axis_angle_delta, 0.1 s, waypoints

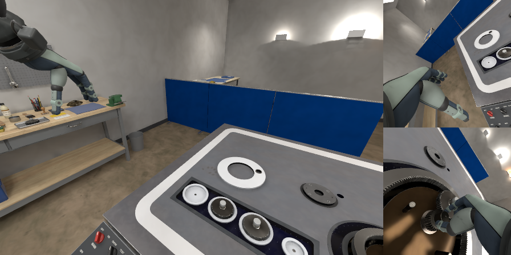R 529 -583 62, 0 0 -100, 97 -25 0, 10, tips 15 24 104, 14 56 105, 5 38 53, -9 36 47. L 433 355 538, 0 0 -100, -100 0 0, 81, tips 13 10 103, 18 -89 104, 3 -89 105, -11 -90 102. Base. Camera 144 18 643, 88 20 -42, 22 -97 0

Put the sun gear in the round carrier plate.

right position: 0.0 0.1 0.5; rotation: 0.39 0.74 0.55 0.1; gripper: 1.1; thumb: 0.0 -0.1 0.0; index: 0.1 0.0 0.0; middle: 0.0 0.0 0.0; ring: 0.0 -0.1 0.0
left position: 0.0 0.1 0.0; rotation: -0.83 -0.56 0.03 0.1
base: 0.0 0.1 0.0
